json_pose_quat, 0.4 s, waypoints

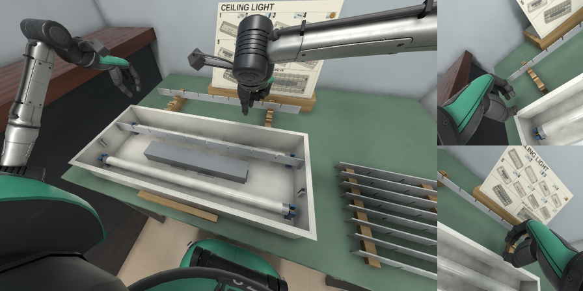R 512 69 154, 9 -1 -100, 100 -1 9, 20, tips 15 29 125, 24 64 125, 6 64 125, -10 40 66, -22 39 60. L 510 479 154, 3 2 -100, -100 -1 -3, 20, tips 15 -29 125, 24 -64 125, 6 -64 125, -10 -40 66, -22 -39 60. Base. Head 18 42. Camera 154 26 421, 58 23 -78, 30 -95 -5
{"right": {"position": [0.512, 0.069, 0.154], "rotation": [0.033, 0.709, 0.703, 0.029], "gripper": 0.020, "thumb": [0.015, 0.029, 0.125], "index": [0.024, 0.064, 0.125], "middle": [0.006, 0.064, 0.125], "ring": [-0.010, 0.040, 0.066], "little": [-0.022, 0.039, 0.060]}, "left": {"position": [0.510, 0.479, 0.154], "rotation": [0.015, -0.711, 0.703, -0.004], "gripper": 0.020, "thumb": [0.015, -0.029, 0.125], "index": [0.024, -0.064, 0.125], "middle": [0.006, -0.064, 0.125], "ring": [-0.010, -0.040, 0.066], "little": [-0.022, -0.039, 0.060]}, "base": [0.000, 0.000, 0.000], "head": [0.315, 0.730]}

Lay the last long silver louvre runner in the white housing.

{"right": {"position": [0.647, 0.068, 0.130], "rotation": [0.026, 0.703, 0.710, 0.026], "thumb": [0.015, 0.028, 0.124], "ring": [-0.010, 0.040, 0.065]}, "left": {"position": [0.648, 0.471, 0.133], "rotation": [0.025, -0.702, 0.711, -0.023], "ring": [-0.010, -0.040, 0.065], "little": [-0.021, -0.039, 0.060]}, "head": [0.313, 0.729]}
